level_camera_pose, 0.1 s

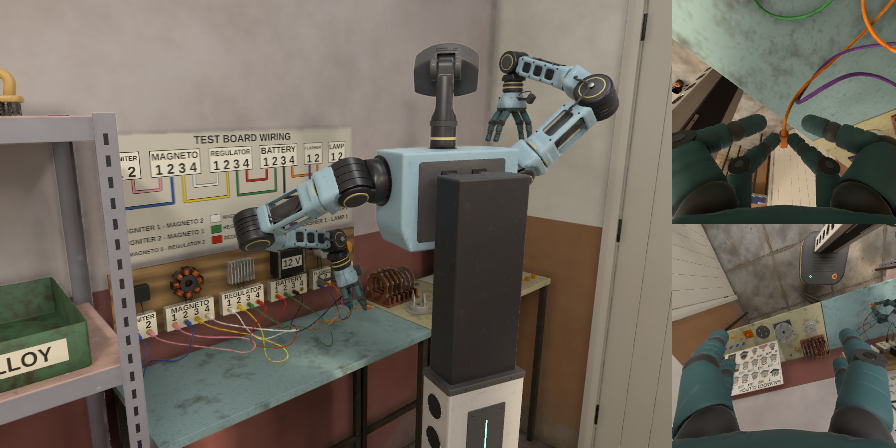R 541 68 1531, 0 100 0, -93 0 -38, 112, tips 19 -66 131, 19 66 131, -19 66 131, -19 -66 131. L 63 567 1390, 35 94 0, 3 -1 100, 29, tips 19 23 109, 19 -23 109, -19 -11 133, -19 11 133. Base. Camera 692, 0 22 98, 100 1 0
R635517633500600500407500462112t500500500i500500500m500500500r500500500 L516642598535594500503499600029t500500500i500500500m500500500r500500500 B500500500

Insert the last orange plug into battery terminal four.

L512638599534594511468500595030t500501500i500499500m500518492r500482492
